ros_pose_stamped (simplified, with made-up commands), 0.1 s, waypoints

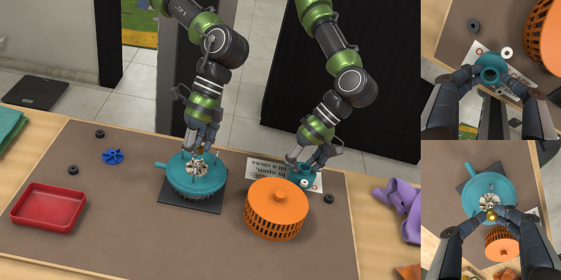R 491 -38 140, -5 4 -100, -79 61 7, 11, tips 0 -15 145, 12 13 146, -12 14 146. L 477 235 71, -1 5 -100, 26 -96 -5, 27, tips 0 22 145, 12 -22 146, -12 -21 146. Base. Camera 1149 -153 740, -74 16 -65, 10 99 12
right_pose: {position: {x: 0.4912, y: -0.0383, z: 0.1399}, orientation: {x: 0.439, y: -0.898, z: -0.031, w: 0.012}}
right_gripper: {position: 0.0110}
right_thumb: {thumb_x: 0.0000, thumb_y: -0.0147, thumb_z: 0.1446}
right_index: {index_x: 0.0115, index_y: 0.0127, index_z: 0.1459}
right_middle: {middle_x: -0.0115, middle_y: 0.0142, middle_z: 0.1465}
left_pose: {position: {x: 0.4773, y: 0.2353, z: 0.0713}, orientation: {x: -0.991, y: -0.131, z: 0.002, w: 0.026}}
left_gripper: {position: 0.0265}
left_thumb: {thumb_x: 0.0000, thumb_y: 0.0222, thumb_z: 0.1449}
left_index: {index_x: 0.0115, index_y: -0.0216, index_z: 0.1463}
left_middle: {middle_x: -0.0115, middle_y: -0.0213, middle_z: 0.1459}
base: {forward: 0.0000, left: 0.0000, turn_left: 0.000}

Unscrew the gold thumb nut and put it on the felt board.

right_pose: {position: {x: 0.4736, y: -0.0541, z: 0.1624}, orientation: {x: 0.439, y: -0.898, z: -0.031, w: 0.013}}
right_gripper: {position: 0.0000}
right_thumb: {thumb_x: 0.0000, thumb_y: -0.0073, thumb_z: 0.1420}
right_index: {index_x: 0.0115, index_y: 0.0063, index_z: 0.1437}
right_middle: {middle_x: -0.0115, middle_y: 0.0073, middle_z: 0.1442}
left_pose: {position: {x: 0.4774, y: 0.2352, z: 0.0718}, orientation: {x: -0.991, y: -0.130, z: 0.004, w: 0.028}}
left_gripper: {position: 0.0119}
left_thumb: {thumb_x: 0.0000, thumb_y: 0.0143, thumb_z: 0.1424}
left_index: {index_x: 0.0115, index_y: -0.0153, index_z: 0.1448}
left_middle: {middle_x: -0.0115, middle_y: -0.0159, middle_z: 0.1444}
base: {forward: 0.0001, left: -0.0003, turn_left: 0.000}
